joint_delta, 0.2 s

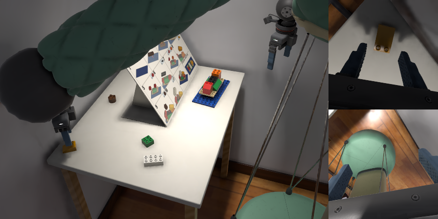R joints -30 15 -10 133 8 -101 18, 320 -224 852, 0 0 -100, -1 -100 0, 110. L joints 43 59 -80 83 68 -58 87, 675 522 761, 0 0 -100, 85 -52 0, 53. Torso joints 927. Base. Camera -154 839 1548, 56 -52 -65, -71 -70 -5

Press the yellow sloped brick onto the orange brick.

L493489500481499509493500 B500500500
